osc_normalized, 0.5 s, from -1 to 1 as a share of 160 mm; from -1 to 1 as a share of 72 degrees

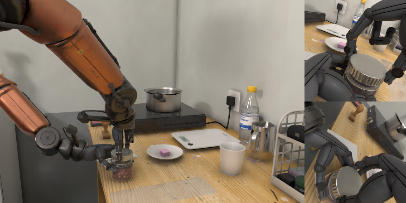R 403 -453 73, 0 0 -100, 92 40 0, 52, tips 13 8 105, 20 72 105, 4 72 105, -8 36 47. L 404 -452 33, -15 -91 -38, -99 17 -1, 54, tips 14 -6 104, 19 -71 105, 5 -73 105, -10 -72 102. Camera -156 -835 362, 87 45 -21, 46 -89 1

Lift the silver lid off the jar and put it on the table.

[-0.010, -0.009, 0.020, -0.001, -0.005, 0.459, 0.08, 0.000, 0.000, 0.000, 0.000, 0.000, 0.000, 0.000, 0.000, 0.000, 0.000, 0.000, 0.000, -0.003, 0.001, 0.000, 0.000, 0.000, 0.000, 0.04, 0.000, 0.000, 0.000, 0.000, 0.000, 0.000, 0.000, 0.000, 0.000, 0.000, 0.000, 0.000]
